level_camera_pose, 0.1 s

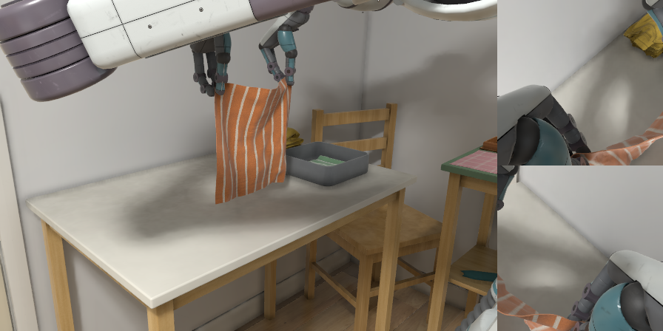R 94 138 1152, 23 96 -17, -77 28 57, 0, tips 21 49 154, 32 64 155, 6 61 154. L -67 138 996, 16 96 -23, 55 -28 -79, 0, tips 21 -52 151, 30 -67 154, 6 -66 152. Camera 439, 0 30 95, 100 0 0
R524535538523596483423528557000t500500500i500500500m500500500 L483535499516596477555472421000t500500500i500500500m500500500

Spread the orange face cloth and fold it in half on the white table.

R525535538523596483423529557000t502519493i498486494m500494497 L485535499517596477554471421000t502490496i500509497m500501500
